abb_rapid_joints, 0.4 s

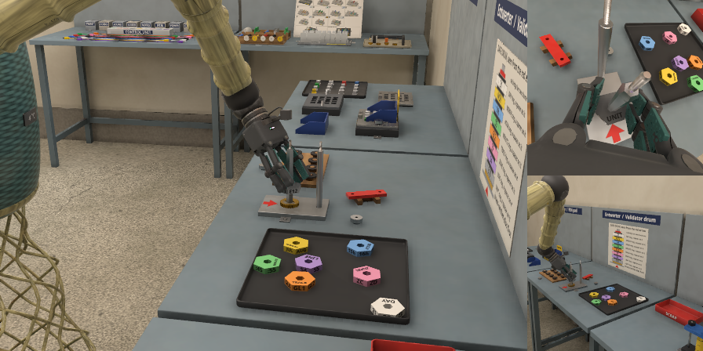R joints 120 -2 44 102 -99 -69 138, 765 55 80, 53 -40 -74, -61 -80 0, 47. Torso joints 659. Base. Camera 799 -1257 591, -7 93 -36, 100 7 -1
MoveAbsJ [120.4,-1.7,43.9,102.0,-99.1,-69.4,137.6], vmax, fine, tool0;
g_MoveTo 46.6;
Set_torso [658.7];
Set_base [0.0,0.0,0.0];

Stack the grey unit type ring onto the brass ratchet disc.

MoveAbsJ [118.2,-2.6,42.8,101.3,-100.7,-68.8,139.4], vmax, fine, tool0;
g_MoveTo 58.7;
